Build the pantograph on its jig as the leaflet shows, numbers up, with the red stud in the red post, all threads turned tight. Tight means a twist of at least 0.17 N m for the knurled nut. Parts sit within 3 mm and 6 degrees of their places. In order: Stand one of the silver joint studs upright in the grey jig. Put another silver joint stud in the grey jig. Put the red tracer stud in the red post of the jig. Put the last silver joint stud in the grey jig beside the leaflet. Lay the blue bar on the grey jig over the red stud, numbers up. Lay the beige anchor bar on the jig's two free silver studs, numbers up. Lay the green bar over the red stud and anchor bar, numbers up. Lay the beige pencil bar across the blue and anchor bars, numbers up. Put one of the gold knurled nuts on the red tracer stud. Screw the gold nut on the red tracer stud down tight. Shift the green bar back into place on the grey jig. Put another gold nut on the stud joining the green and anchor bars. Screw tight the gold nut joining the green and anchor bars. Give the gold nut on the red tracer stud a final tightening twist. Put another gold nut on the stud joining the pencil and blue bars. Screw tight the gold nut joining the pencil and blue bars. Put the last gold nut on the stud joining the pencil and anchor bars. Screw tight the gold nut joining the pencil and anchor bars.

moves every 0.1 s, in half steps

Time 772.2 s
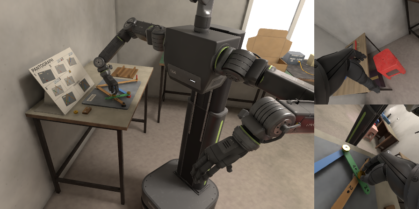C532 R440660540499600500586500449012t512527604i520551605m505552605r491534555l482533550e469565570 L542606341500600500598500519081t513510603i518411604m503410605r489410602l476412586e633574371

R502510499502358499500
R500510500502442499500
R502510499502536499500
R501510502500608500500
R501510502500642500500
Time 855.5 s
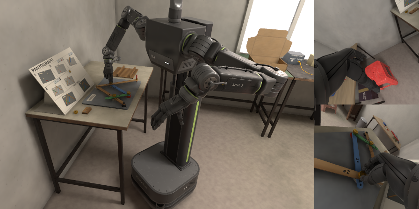C532 R426661586500600501503501400011t512527605i520551605m505551604r492534556l482533550e457556626 L516606391500600500599500516081t513510603i518411604m503410605r489410602l476412586e607574420

R501500502498632501500
R500496500496544500500m500505503
R498494501497450499500t500499500m500505503
R496494502499384498500
R496496502500356500500m500502501
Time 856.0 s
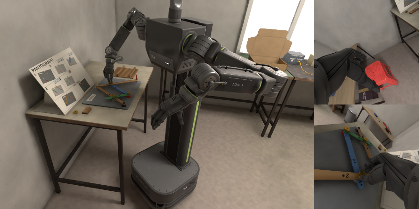C532 R426660586500600500494500400013t513528605i520551605m505556608r492534556l482533550e466559630 L515606391500600500599500516081t513510603i518411604m503410605r489410602l476412586e606575420

R499498503500348500500m500497498
R501498502500344500500m500496498
R501498502502344499500m500496498
R498500501502344499500
R498500501504344498500
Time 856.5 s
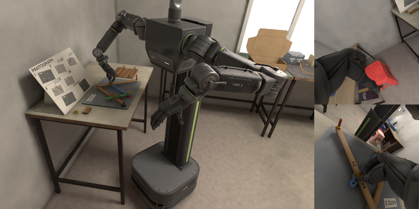C532 R426660586499600499591501459012t513527605i520551605m505552606r492534556l482533550e448563622 L515606391500600500599500516081t513510603i518411604m503410605r489410602l476412586e606575420

R498500501504352498500
R498500501502380499500
R500502500502412499500
R500504500502434499500
R502504499502442499500
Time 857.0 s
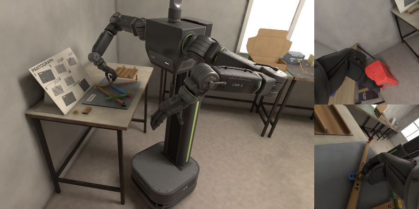C532 R426660586500600500596500527012t513527605i520551605m505552605r492534556l482533550e439566616 L515606391500600500599500516081t513510603i518411604m503410605r489410602l476412586e606575420

R501504502500446500500
R500506500500476500500
R503508501500538500500e497492499 Le502500499
R503510501500598500500
R501508502500638500500
